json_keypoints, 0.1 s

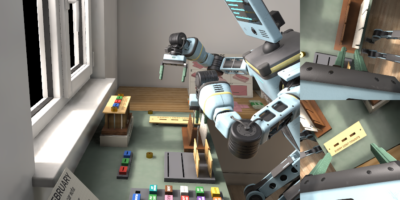R 537 -308 223, 12 34 -93, 95 -32 0, 110. L 418 108 144, 0 -41 -91, -100 0 0, 24. Base. Camera 572 1526 634, 4 -96 -28, -100 -5 2
{"right": {"points": [522.9, -349.7, 334.6, 475.4, -287.5, 222.8, 598.5, -329.3, 222.8]}, "left": {"points": [416.9, 157.0, 254.0, 395.5, 108.3, 144.2, 439.5, 108.4, 144.3]}, "base": [0.0, 0.0, 0.000]}

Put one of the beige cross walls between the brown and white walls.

{"right": {"points": [523.0, -349.7, 334.5, 475.4, -287.6, 222.7, 598.5, -329.4, 222.7]}, "left": {"points": [428.1, 200.9, 250.1, 406.7, 152.5, 140.2, 450.6, 152.7, 140.3]}, "base": [-0.1, 0.1, 0.000]}
